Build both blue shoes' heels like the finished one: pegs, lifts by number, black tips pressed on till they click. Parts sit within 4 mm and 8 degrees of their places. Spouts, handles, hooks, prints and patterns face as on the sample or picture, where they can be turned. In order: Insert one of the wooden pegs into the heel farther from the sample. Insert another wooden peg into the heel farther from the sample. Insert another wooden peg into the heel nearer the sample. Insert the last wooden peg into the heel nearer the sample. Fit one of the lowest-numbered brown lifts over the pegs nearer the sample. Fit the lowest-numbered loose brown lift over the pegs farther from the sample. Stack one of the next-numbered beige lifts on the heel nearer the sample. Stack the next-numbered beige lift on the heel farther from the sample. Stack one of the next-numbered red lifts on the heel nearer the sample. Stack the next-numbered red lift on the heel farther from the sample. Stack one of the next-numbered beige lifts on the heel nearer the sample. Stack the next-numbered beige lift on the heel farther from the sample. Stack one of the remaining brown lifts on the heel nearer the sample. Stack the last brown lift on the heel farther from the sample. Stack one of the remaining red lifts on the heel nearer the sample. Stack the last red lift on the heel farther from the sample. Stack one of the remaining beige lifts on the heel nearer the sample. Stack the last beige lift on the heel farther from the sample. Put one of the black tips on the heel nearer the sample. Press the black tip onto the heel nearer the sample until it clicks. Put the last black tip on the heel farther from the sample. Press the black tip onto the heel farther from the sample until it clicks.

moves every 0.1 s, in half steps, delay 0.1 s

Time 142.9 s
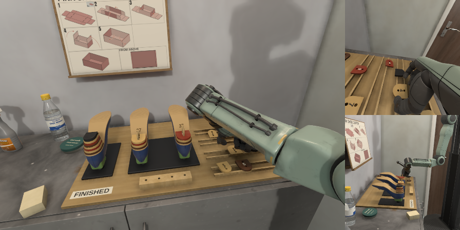C525 R555591376508593537597501478039t520516641i520597642m508552589r486548579e563536284

hold
hold
hold
hold
R502522501t501502495i501497495
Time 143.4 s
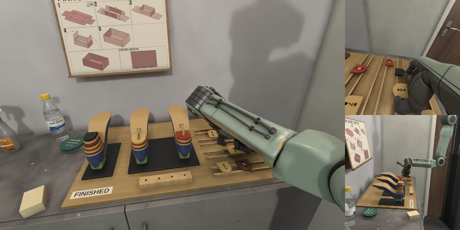C525 R555591376508593537597501478039t520516641i520597642m508552589r486548579e563539284

R503540499500502500500t501504492i501495492
R501534498t501504492i501495492
R500518500t501505492i501496493
Rt501504495i501496496
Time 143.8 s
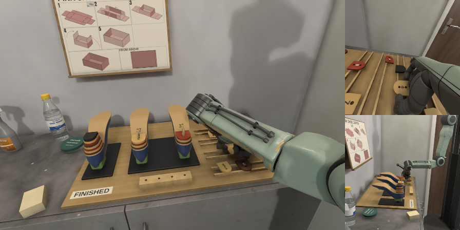C525 R555597376508593537597500477033t521520633i521592634m508552589r486548579e563539285

Rt501504497i501495498
Ri501496500
Rt501502500i501495500
Rt500498502i500499500
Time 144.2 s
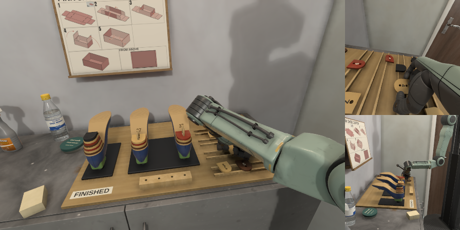C525 R555598376508593537597501477026t522524629i522587630m508552589r486548579e563539285

Rt500501501i500497499m500500499r500500499
R500496500t500505500i501494498m500500496r500500496
R500470500t500503500i501497499
R500440500t501506498i501495499m500500496r500500496
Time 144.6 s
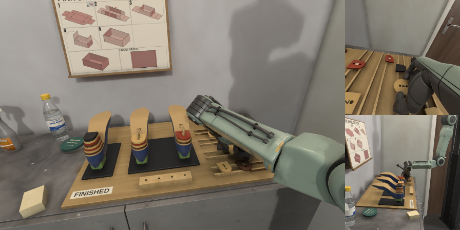C525 R555597376508593537597501477025t522524630i523584630m508552588r486548578e563539285

R500412500498496499500t501507497i501494499m500500496r500500497
R500398500498488499500m500500496r500501497
R502412501501464498500t500507498i501492498m500500496r500501497
R506436501501440498500t500508498i501491497m500500497r500501497
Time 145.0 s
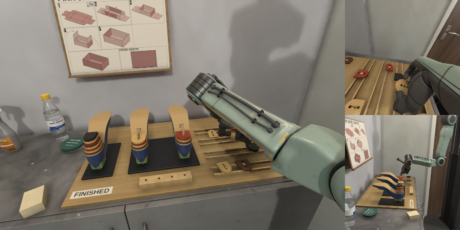C525 R555583376507593536598501480024t522526629i523584631m508552583r486548574e563539284

R507444499500430500500i501490496m500501497
R506446501502428501500t500509497i501490496m500501497r500501498
R502450501503430499500
R497452501503434499500i502489496m500501498r500501498
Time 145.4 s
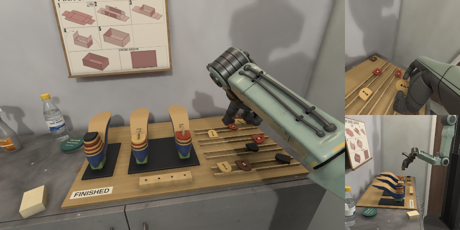C525 R555566376488593535595501531024t523526630i523584631m508553579r486550570e571540270

R493454501502436501500
R485458500502436501500m500500498r500501498
R476462500502436501500
R468472498502434501500
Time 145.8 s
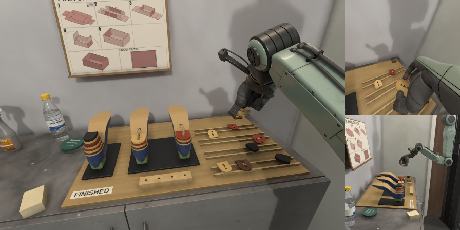C525 R553556376473593525569501573024t523526630i523584631m508554577r486551568e574540262

R459480499500432500500
R451490497500428500500
R446500497500424500500
R444508496499424502500
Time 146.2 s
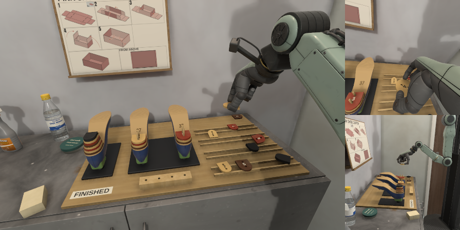C525 R543551375464593508523500597024t523526630i523584631m508554575r486551568e572540264

R443512496499424502500
R443512496499424502500
R442512497499422502500
R442512497497422501500
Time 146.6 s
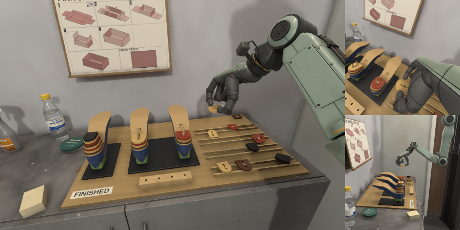C525 R531553373466593487465500594024t523526630i523584631m508554575r486551568e571540276

R441514495497424501500
R441514495497424501500
R442516493497424501500
R445518495498428499500
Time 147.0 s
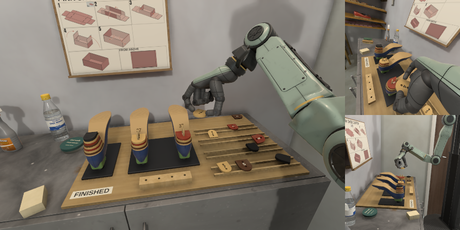C525 R519556371478593470419500558024t523526630i523584631m508554575r486551568e568537295

R450520494500434500500
R460520495499446502500
R472520494497458501500
R482520496500474500500
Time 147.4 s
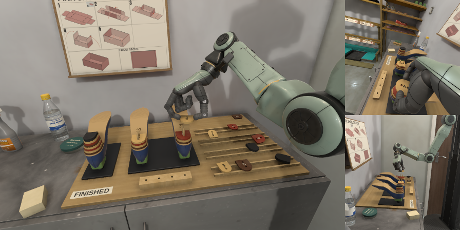C525 R509560370495593463401500512024t523526630i523584631m508554575r486551568e562531311

R490518498
R496512498
R501504498500500500500t500506498i501492497
R500500500t499504498i500494497
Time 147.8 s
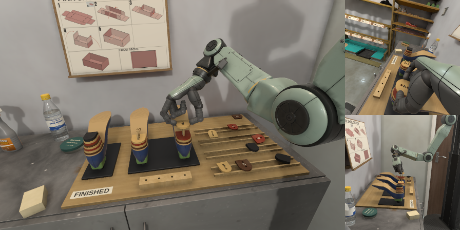C525 R506564369500593463400500501024t523526630i523584631m508554575r486551568e559530314

hold
Rm500500501
hold
hold
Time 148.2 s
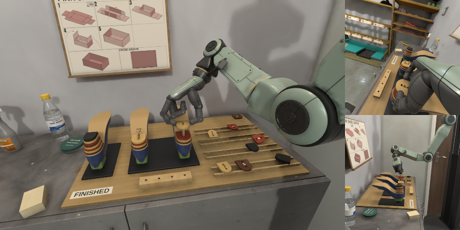C525 R506564369500593462400500500024t522526630i522584631m508554575r486551568e559530314

R500502500502496501500
R501504498504490500500
R501506498506488501500
R501508498
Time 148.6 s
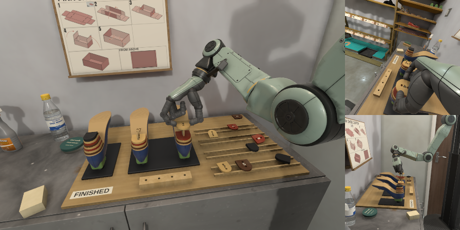C525 R506565369501594465400500495024t522526630i522584631m508554576r486551568e559530314

R501510498
R500510500
R500512500
R500512500
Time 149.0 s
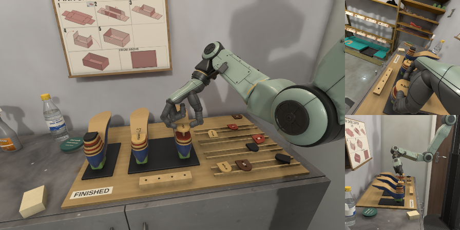C525 R507567369501594466400499494024t522526630i522584631m508554576r486551568e559530314

R500512500
R500510500
R501510498
R501510498
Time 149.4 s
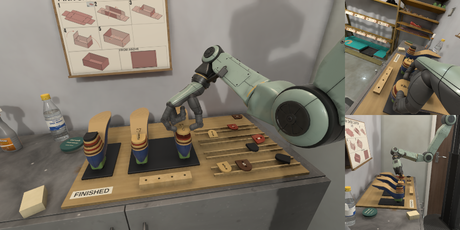C525 R507570369501594466400499494024t522526630i522584631m508554576r486551568e559530313

R500512500
R500512500
R498510499
R498508499
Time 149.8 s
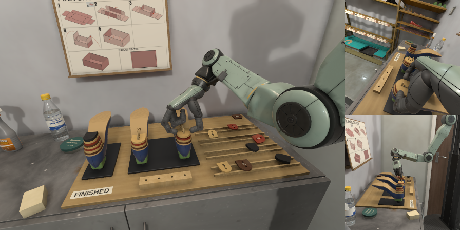C525 R507572368502594466400499494024t522526630i522584631m508554576r486551568e559530313

hold
hold
R500498500t500503499i501495499
R500496500t500501500i500498500
R500488500t500499500i500501500
